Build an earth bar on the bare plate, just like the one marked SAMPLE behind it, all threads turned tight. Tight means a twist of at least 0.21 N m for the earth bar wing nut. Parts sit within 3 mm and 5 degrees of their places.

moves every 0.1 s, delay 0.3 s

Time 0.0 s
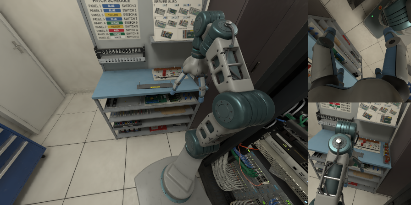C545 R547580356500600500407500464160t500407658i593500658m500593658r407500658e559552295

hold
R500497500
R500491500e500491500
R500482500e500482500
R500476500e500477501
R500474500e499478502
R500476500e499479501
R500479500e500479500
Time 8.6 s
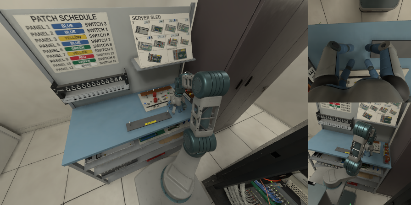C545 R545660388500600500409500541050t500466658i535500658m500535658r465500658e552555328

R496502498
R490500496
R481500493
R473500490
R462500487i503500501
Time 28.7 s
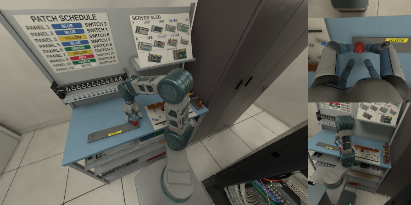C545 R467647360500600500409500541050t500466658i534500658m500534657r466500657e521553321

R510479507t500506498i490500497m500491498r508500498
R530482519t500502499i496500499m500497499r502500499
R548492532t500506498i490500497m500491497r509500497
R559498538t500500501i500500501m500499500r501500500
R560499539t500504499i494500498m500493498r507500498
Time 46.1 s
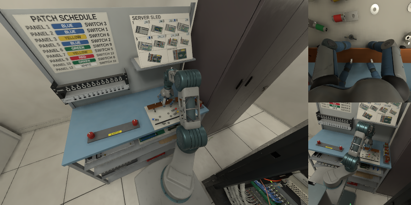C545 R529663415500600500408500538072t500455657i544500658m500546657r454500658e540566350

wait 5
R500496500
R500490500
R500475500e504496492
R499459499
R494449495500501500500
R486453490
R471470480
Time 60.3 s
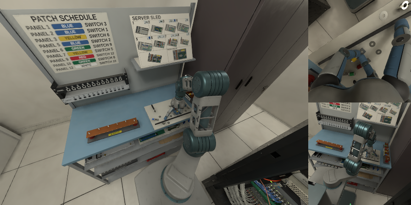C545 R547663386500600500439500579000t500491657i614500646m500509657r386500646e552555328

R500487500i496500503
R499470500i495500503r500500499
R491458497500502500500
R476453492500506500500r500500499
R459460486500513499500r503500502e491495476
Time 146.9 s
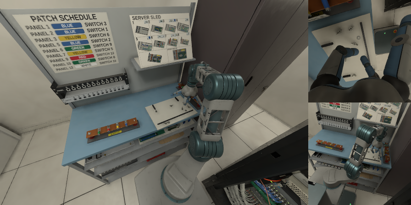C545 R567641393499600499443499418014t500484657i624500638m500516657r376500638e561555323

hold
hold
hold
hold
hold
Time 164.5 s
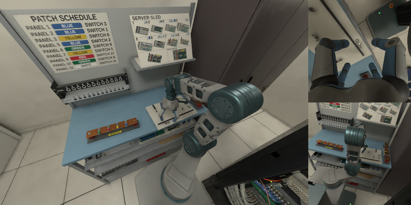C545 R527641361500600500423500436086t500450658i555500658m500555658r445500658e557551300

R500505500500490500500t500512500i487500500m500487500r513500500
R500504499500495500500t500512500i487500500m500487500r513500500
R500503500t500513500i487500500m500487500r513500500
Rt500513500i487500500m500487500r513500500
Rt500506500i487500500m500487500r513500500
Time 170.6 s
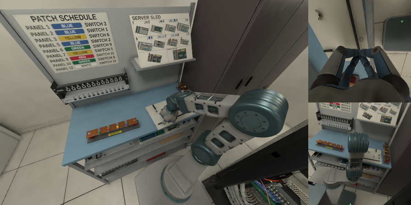C545 R523648358493596527448520417008t500487657i513500657m500514657r487500657e567551292

R432499487497474493500
R432500487497470493500
R433500487498468494500
R433500487498467494500
R433500487498466495500
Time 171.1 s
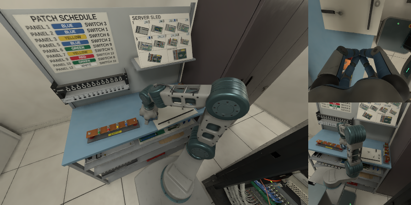C545 R490640352496598520481519404008t500487657i513500657m500514657r487500657e551551306

R433500488497467495500
R434500487497468496500
R433500487498469497500
R433500487498471497500
R433500488497476498500e440521505
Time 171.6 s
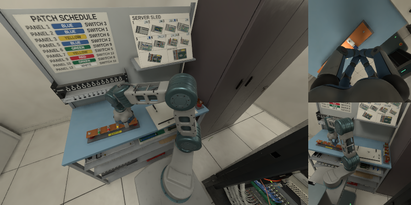C545 R451640344498599512547511412008t500487657i513500657m500513657r487500657e515556317

R434500488497480498500e439525503
R435500488497486499500
R436501488496491500500
R450502491496495500500
R467503495497499500500
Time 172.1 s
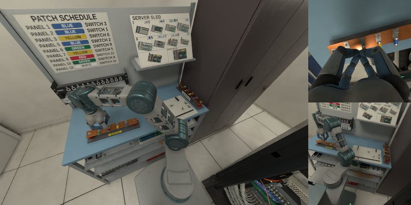C545 R419640338500600506580504440008t500487657i513500657m500513657r487500657e489565319

R485501498
hold
hold
R501499500500500501500
hold
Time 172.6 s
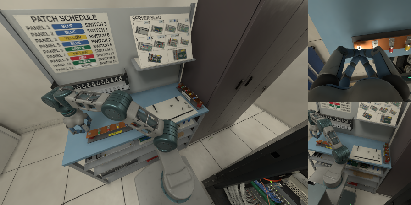C545 R397642333501600500585499447008t500487657i513500657m500513657r487500657e467575320

R500500500
hold
hold
R500509500500495500500
R501517500500491500500i495500497
R501516501500493500500
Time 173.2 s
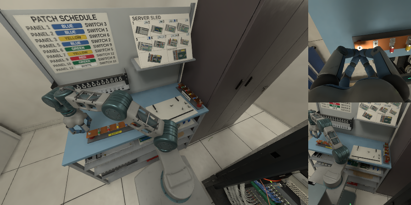C545 R396642333500600500585500447008t500487657i513500657m500513657r487500657e467575320

R500509501
R500505499
R500504499
R500504500
hold
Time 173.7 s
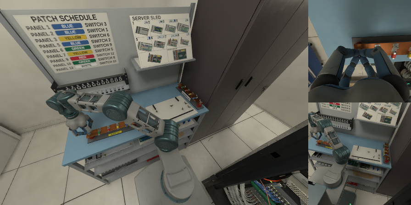C545 R396647333500600500589500455008t500487657i513500657m500513657r487500657e467576320

hold
R501500500
hold
hold
Rt500501500i496500499m500497499r503500499
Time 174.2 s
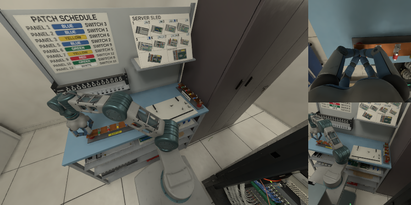C545 R396649333500600500589500455008t500487657i513500656m500513657r487500657e467577320

Ri499500500m500499500r501500500
Rt500499500i501500500m500501500r499500500
Rt500497500i503500500m500503500r497500500
R500500500t500496499i504500499m500504499r496500499
Rt500497500r497500500
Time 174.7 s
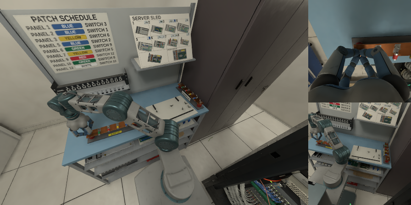C545 R396649333500600500589500455009t500486657i513500657m500514657r487500657e467577320

Rt500498500i502500500m500502500r497500500
Ri502500501m500502501
Rt500498501r498500501
R500499500
R500499500500504500500i501500500r499500500
R500499500500524500500r499500500
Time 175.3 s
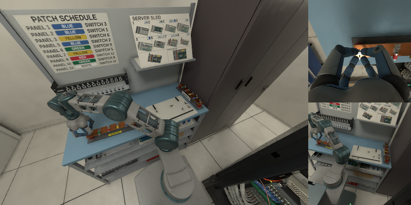C545 R396649333500600500589500455017t500482657i518500657m500518657r482500657e467577320

R500500500500547500500
R500500500500558500500e500501500
R500500500500559500500
R500500500500559500500
R500500500500560500500
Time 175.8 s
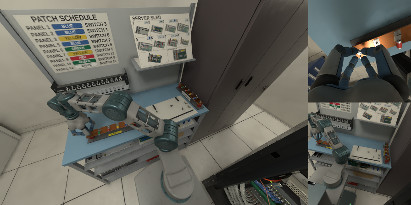C545 R396649333500600500560500420020t500480658i519500657m500519658r481500657e467576320

R500500500500560500500
R500500500500560500500
R500500500500560500500
R500500500500560500500
R500500500500560500500
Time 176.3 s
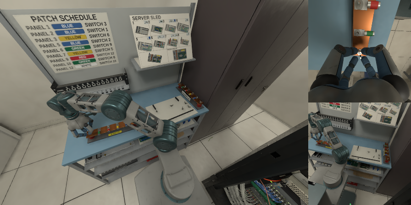C545 R396649333500600500456500410021t500480658i519500657m500520658r481500657e467575320

R500500500500559500500t500501499e500500500
R500500500500559500500m500500499
R501500500500560500500
R500500500500560500500
R500500500500560501500
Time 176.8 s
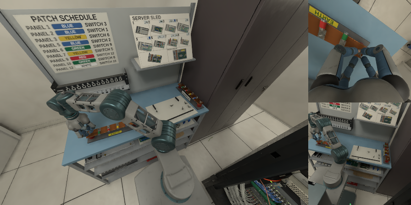C545 R396649333500600500400500498020t500480657i519500657m500520658r481500657e466573319

R500499500500560501500m500499500
R500499500500560500500
R500500500500559500500t500501500m500498500e499500500
R500500500500560500500
R501500500500560500500
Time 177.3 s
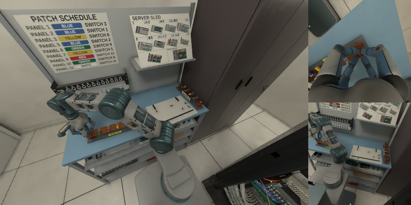C545 R396648333500600500453500588021t500480657i519500657m500521657r481500657e466571319

R500501500500560500500t500501500
R500500500500559500500m500498499
R500500500500560500500
R500500500500560500500m500497499
R500499500500553500500e501499499
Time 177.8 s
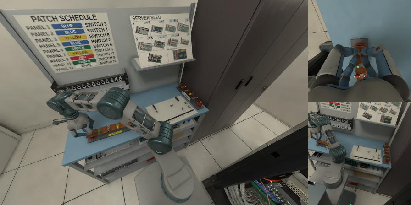C545 R396649333500600500557500582021t500481657i519500657m500520658r481500657e466570318

R500494500500518500500
R500490500500479500500
R500491500500454500500m500499500
R501496500500443500500t500499500m500501500
R500500500500439501500
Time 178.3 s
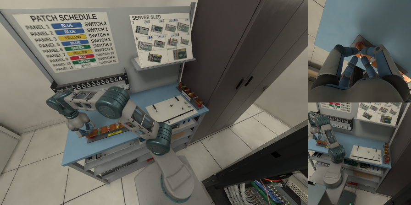C545 R396647333500600500596500527018t500481657i519500657m500518657r481500657e465569318

R500500500500439501500
R500500500500439500500
R500500500500439500500
R500500500500439500500e501506503
R501500500500439500500
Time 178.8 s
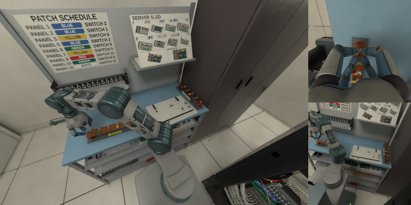C545 R396645333500600500525500597020t500480657i519500657m500519657r481500657e466569318

R501500501500439500500
R500500500500439500500
R499500500500439500500
R500500500500439500500
R500500500500440500500
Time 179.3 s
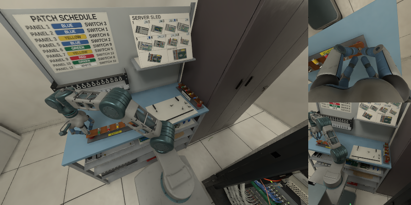C545 R396645333500600500417500555020t500480657i519500657m500519657r481500657e467571319

R500500500500440500500
R500500500500439500500e502506502
R500500500500439500500
R501500500500439500500
R500500500500439500500
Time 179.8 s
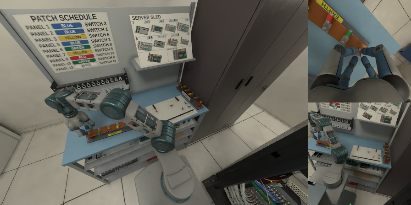C545 R396645333500600500409500459020t500480657i519500657m500519657r481500657e467572320

R500500500500439500500
R500501500500442500500
R500506500500457500500
R500510500500478501500
R500508500500513501500
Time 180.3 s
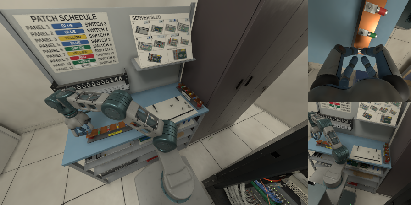C545 R396645333500600500497500400020t500480657i519500657m500519657r481500657e467575320

R501503500501544500500
R500501500500558500500e500500500
R500501500500561500500
R500500500500561500500
R500500499500561500500
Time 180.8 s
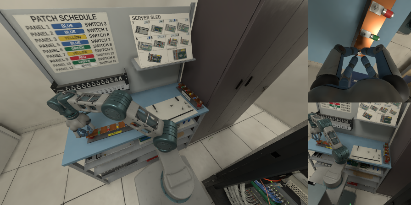C545 R396648333500600500485500401020t500480657i519500657m500519657r480500658e467575320

R500500500500561500500
R500500500500561500500i500500501r501500500
R500500500500561500500e499501500
R500500500500561500500
R501500501499561500500r502500499
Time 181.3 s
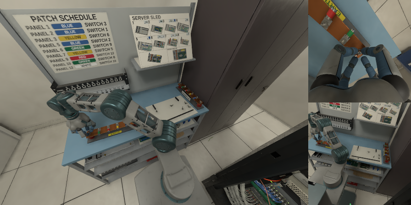C545 R396649333500600500405500470020t500480657i520500657m500519657r480500658e467574320

R500501500499561500500
R500500500500561500500i499500499r502500499
R500500500500561500500
R500500500500561500500
R500500500500561500500r502500499
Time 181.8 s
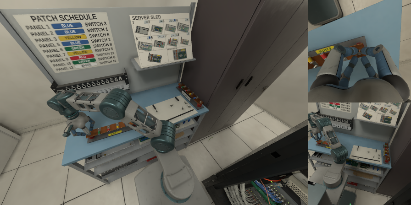C545 R396648333500600500432500573020t500480657i520500658m500519657r480500658e466573320

R500500500500561500500i498500499e500499500
R500500500500561500500
R500500500500561500500
R500500500500561500500
R500500500501560500500i498500499r502500499
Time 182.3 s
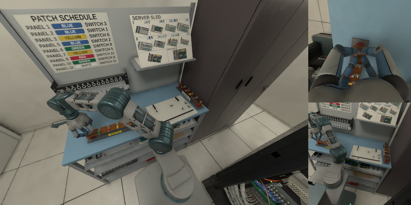C545 R396649333500600500536500593020t500480657i520500658m500519657r480500657e466571319

R500499500501554500500
R500494500500519500500e502500500
R500489500500483500500e503501501
R501491501500478500500r501500500e502501501
Ri501500500r499500500
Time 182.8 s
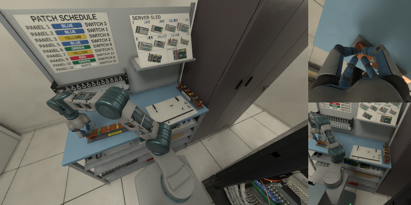C545 R396648333500600500598500519020t500480657i520500657m500519657r480500657e465569317

Rr499500501
hold
R500500500500496500500
R500500500500475500500
R500500500500453500500
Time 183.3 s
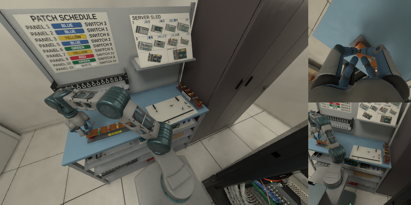C545 R396645333500600500592500540020t500480657i520500657m500519657r481500657e466569318

R501499500500442500500
R500499500500439500500
R500500500500439500500
R500501500500439500500
R500500500500439500500e501505503
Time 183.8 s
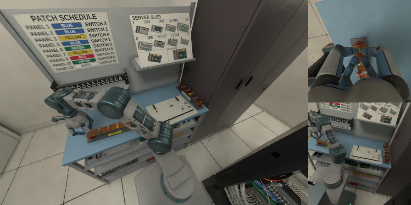C545 R396645333500600500546500589020t500480657i520500657m500519657r481500658e466569318

R500500500500439500500
R501500500500439500500
R500500499500439500500
R500500500500439499500
R500500500500439499500e500505501
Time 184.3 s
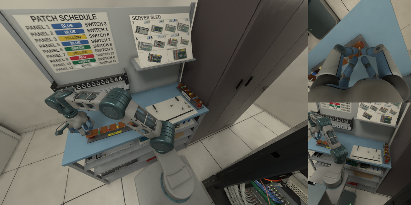C545 R396645333500600500440500580020t500480657i520500657m500519657r481500658e467571319

R500500500500439500500
R501500500500439500500
R500500500500440500500
R500500500500440500500e500506502
R500499500500439500500
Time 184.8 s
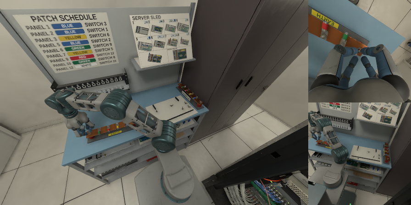C545 R396646333500600500405500469020t500480657i520500657m500519657r481500658e467573320

R500499500500439500500
R500500500500439500500
R500501500500442500500
R501506500500457500500
R500511499500478500500
